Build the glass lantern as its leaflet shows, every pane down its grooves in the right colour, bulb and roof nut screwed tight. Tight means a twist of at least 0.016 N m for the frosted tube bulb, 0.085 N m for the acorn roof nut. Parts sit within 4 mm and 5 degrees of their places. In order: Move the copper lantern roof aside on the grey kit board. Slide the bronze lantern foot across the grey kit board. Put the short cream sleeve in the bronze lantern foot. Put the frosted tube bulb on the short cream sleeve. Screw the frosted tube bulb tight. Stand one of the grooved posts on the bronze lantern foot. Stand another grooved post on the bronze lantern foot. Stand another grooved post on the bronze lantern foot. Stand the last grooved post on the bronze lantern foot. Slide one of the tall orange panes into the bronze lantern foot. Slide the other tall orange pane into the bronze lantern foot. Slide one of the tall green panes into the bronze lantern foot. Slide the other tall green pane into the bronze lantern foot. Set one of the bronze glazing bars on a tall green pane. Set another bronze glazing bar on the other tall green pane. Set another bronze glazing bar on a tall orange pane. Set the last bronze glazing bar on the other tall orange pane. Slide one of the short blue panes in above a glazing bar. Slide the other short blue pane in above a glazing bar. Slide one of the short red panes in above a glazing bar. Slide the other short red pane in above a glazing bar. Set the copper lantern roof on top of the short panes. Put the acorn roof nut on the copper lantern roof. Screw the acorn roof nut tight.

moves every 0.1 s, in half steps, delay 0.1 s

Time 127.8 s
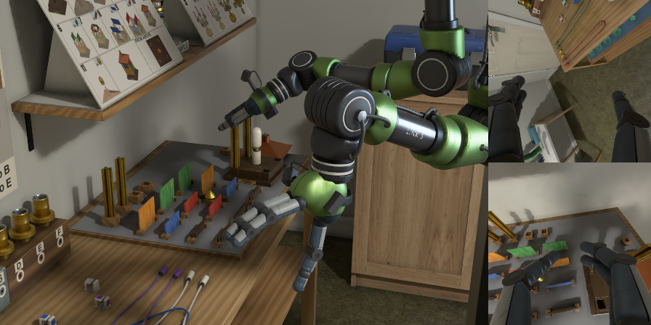C522 R484652687428560534541497591031t500475646i512524647m488524646e602604636 L507631478438571467562571534126t500575645i512426647m488426647e599605535

R388514407497490503500
R388516407
R389514409497492503500
R389516409500492504500
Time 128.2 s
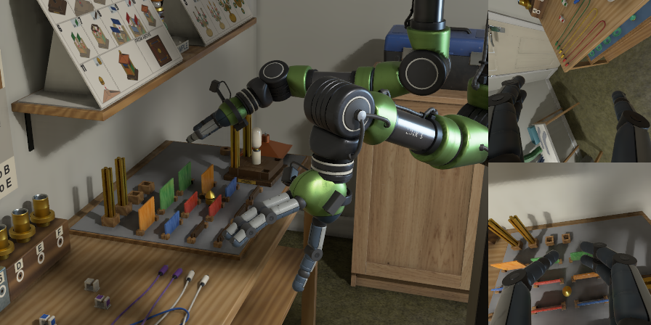C522 R465654671426559531537498593031t500475646i512524647m488524646e594605643 L506631478438571467562571534126t500575645i512426647m488426647e599605535

R388516411500492504500
R393516418499492503500
R399516428499492503500
R417516449
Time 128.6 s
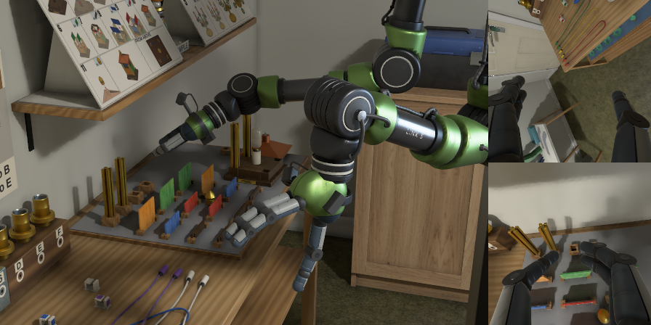C522 R446657656423558528533499594031t500475646i512524647m488524646e578605646 L506631478438571467562571534126t500575645i512426647m488426647e599605535

R436514469498496501500
R461508486
hold
R496500500
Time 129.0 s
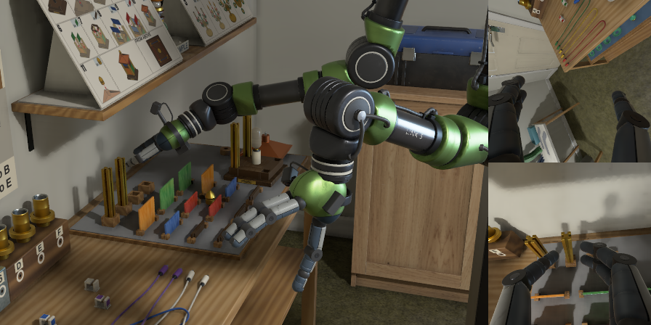C522 R434660649422557526531500595031t500475646i512524647m488524646e565602646 L506631478438571467562570534126t500575645i512426647m488426647e599605535

hold
hold
hold
R485506506
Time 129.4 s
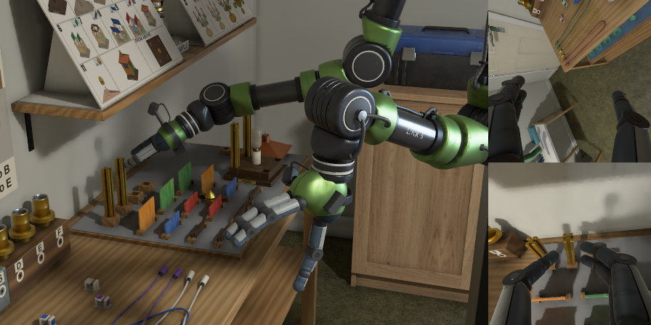C522 R433660649422558525531500595031t500475646i512524647m488524646e564602646 L507631478438571467562571534126t500575645i512426647m488426647e599605535

R470514511t500505500i500496500m500496500
R460520513t500506500i500495500m500495500
R460520513t500506500
R474514509t500506500i500495500m500495500
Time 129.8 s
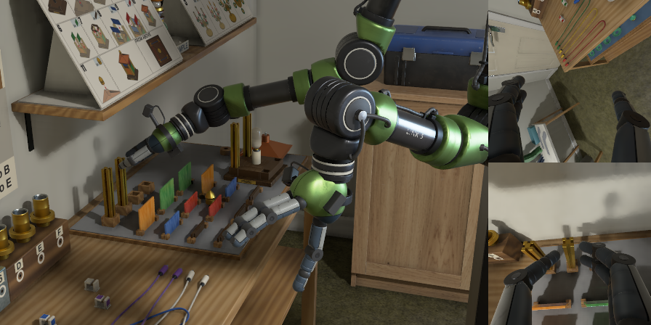C522 R429662650422558525531500595026t500478646i512521647m488521646e559600647 L507631478438571467562571534126t500575645i512426647m488426647e599605535

R487506506t500506500i500495500m500495500
Rt500506500i500495500m500495500
Rt500503500i500495500m500495500
Rt500503498i500498499m500499499
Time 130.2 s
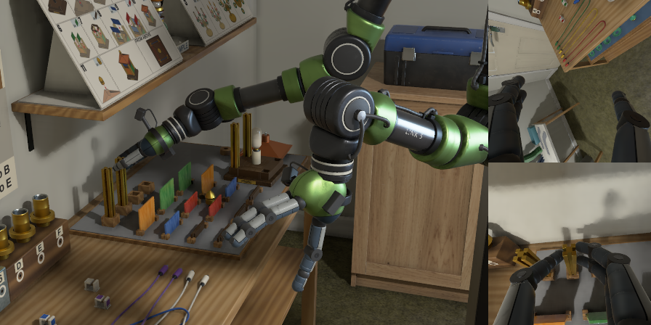C522 R425664652422558525531500595015t500484646i512517647m488517647e554598648 L506631478438571467562571534126t500575645i512426647m488426647e599605535

Rt500507497i500496498m500496498
Rt500510495i500494497m500494497
hold
Rt500509497
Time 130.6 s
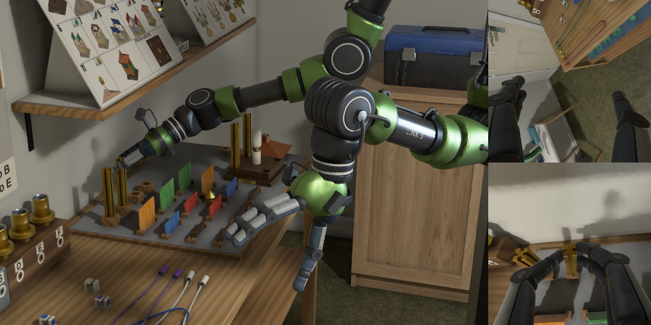C522 R425664652422558525531500595014t500485645i512516646m488516646e553598648 L506631478438571467562571534126t500575645i512426647m488426647e599605535

Rt500508497i500493498m500493498
hold
hold
R502478499
R503460501
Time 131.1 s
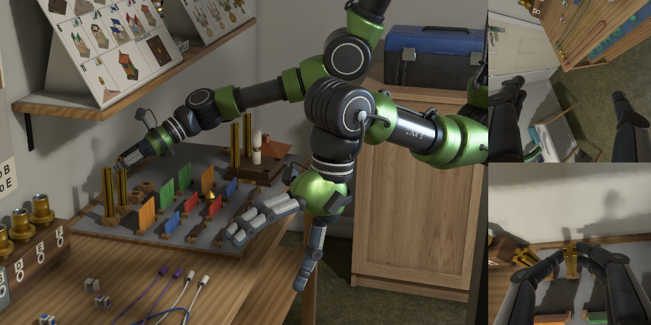C522 R425664652422558525531500595013t500486645i512516646m488516646e553598648 L506631478438571467562571534126t500575645i512426647m488426647e599605535

R511452504500500504500
R525456513501500508500
R549466529505502515500
R574472546506504519500
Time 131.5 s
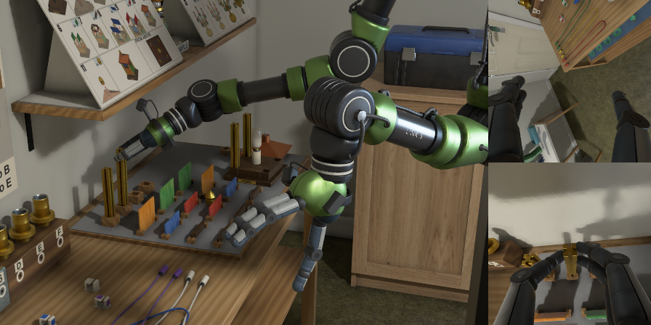C522 R426658652421556525530500595013t500486645i512516647m488516646e558600647 L506631478438571467562571534126t500575645i512426647m488426647e599605535

R597470563506506519500
R612462573505508515500
R621456578505508511500
R626456581502508506500
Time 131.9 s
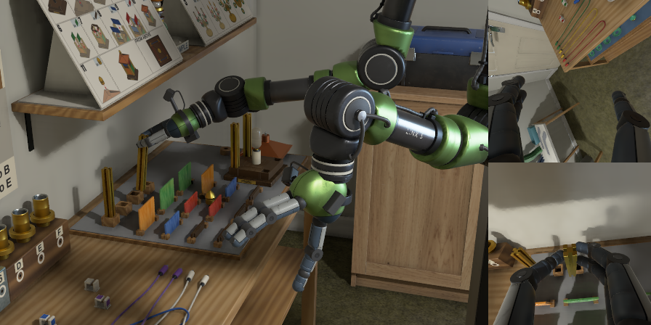C522 R440653662417548529533500594013t500486645i512516647m488516646e575604647 L507631478438571467562571534126t500575645i512426647m488426647e599605535

R628464580500506500500
R632474578498504494500
R634484577495502489500
R636490578494502487500
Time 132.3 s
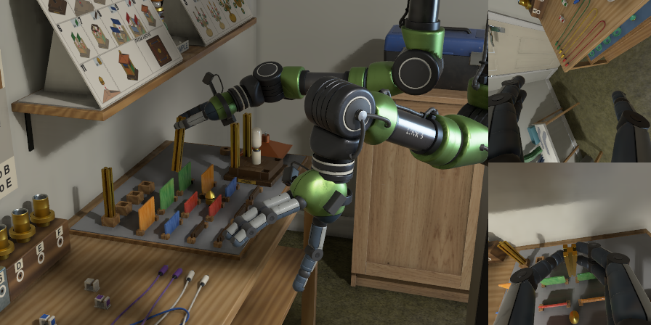C522 R462647675417547532536501593013t500486645i512516647m488516646e594605643 L507631478438571467562571534126t500575645i512426647m488426647e599605535

R636498578494502485500
R636502578494502485500
R634506579494502485500
R633508580494502485500
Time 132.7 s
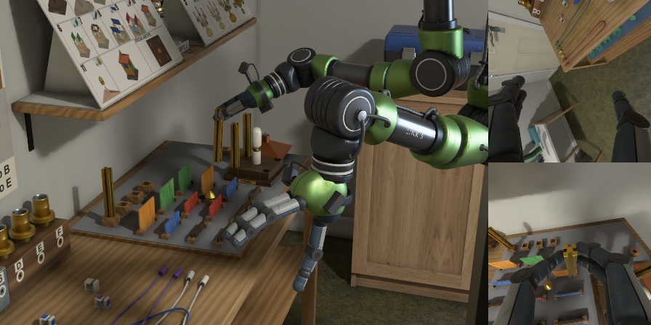C522 R485646688421554530537501593013t500486645i512516647m488516646e602604634 L507631478438571467562571534126t500575645i512426647m488426647e599605535

R628510580494502487500
R619512584497502488500
R603518588502504495500
R585524590507504501500
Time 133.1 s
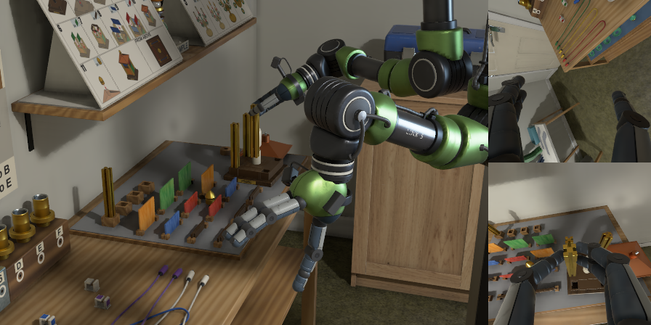C522 R507647701426560529537502593013t500486645i512516647m488516646e599604628 L506631478438571467562571534126t500575645i512426647m488426647e599605535

R560532574509504505500
R539534555508502503500
R522524532505502502500
R511512515t500507498i500492497
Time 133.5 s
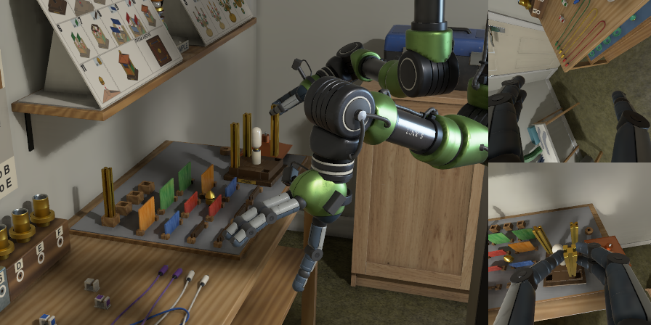C522 R518652714425558532539499592013t500486645i512516647m488516647e594605631 L506631478438571467562571534126t500575645i512426647m488426647e599605535

hold
hold
hold
R502502499499500498500
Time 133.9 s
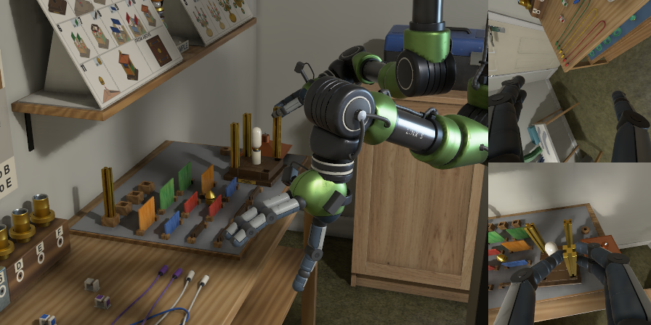C522 R519654716425557533539498592013t500485645i512516646m488516646e593605632 L506631478438571467562571534126t500575645i512426647m488426647e599605535

R500504500499502498500
R500508500
R502510499
R502512499
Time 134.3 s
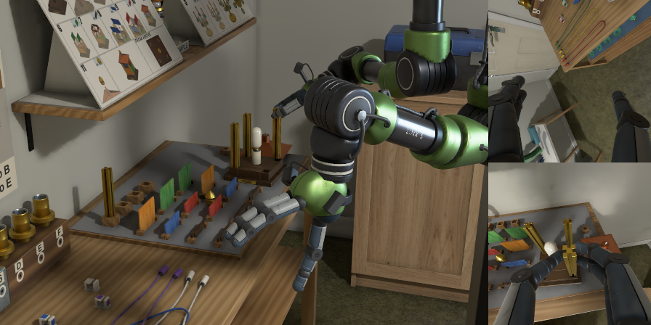C522 R519654716426558534540498592013t500485645i512516646m488516646e593605632 L506631478438571467562571534126t500575645i512426647m488426647e599605535

R502514499
R503518501
R503522501
R503524501
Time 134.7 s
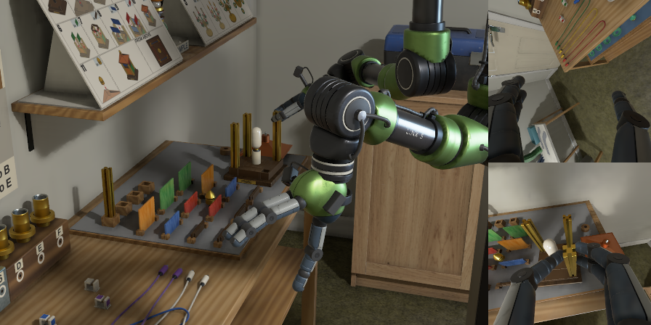C522 R519657716426558534540498592013t500485645i512516646m488516646e593605633 L506631478438571467562571534126t500575645i512426647m488426647e599605535

R502522499
R502514499
hold
hold
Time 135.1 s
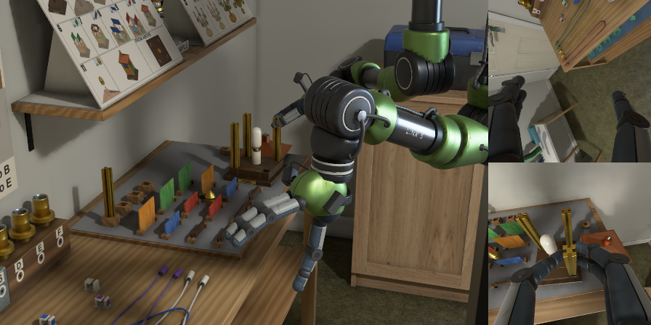C522 R519661716426558534540498592013t500485645i512516646m488516646e593605634 L506631478438571467562571534126t500575645i512426647m488426647e599605535

hold
R502504499t500504499i500497499m500496499
Rt500499500i500499500m500499500
Rt500498500i500502500m500502500
Rt500497500i500503500m500503500
Rt500497500i500504500m500504500
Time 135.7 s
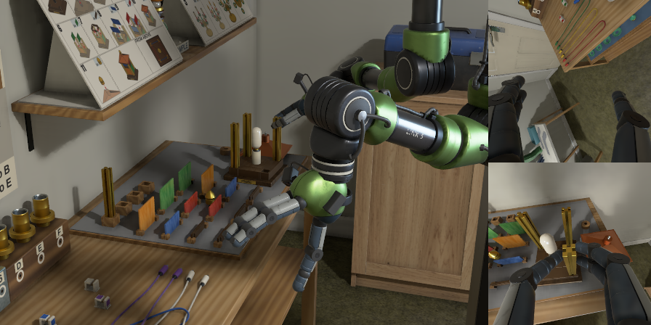C522 R519661715426558534540498592016t500483646i512516646m488516647e593605634 L507631478438571467562571534126t500575645i512426647m488426647e599605535

Rt500493500i500506500m500506500
Rt500494500i500504500m500504500
hold
hold
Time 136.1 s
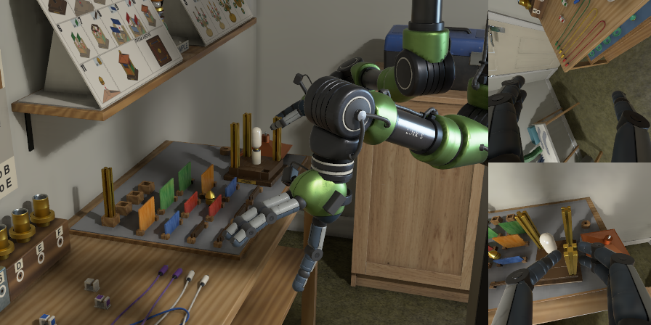C522 R519661715426558534540498592026t500478646i512522646m488522647e593605634 L506631478438571467562571534126t500575645i512426647m488426647e599605535

R510488498
R520472496t500499500i500501500m500501500
R524460485
R522454475499500498500
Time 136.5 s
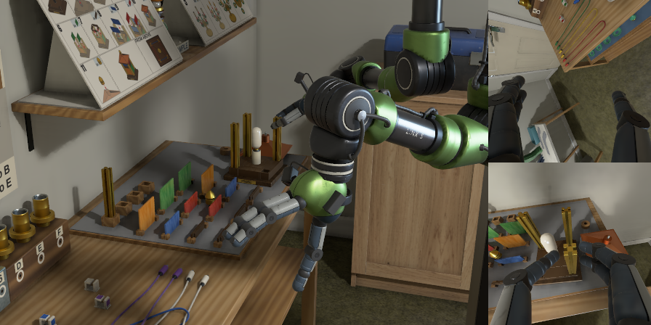C522 R520660715426558534540498592029t500476646i512522646m488522647e593605633 L506631478438571467562571534126t500575645i512426647m488426647e599605535

R503456457498500496500m500501500
R481462441
R450476426496496495500
R425488417494492496500
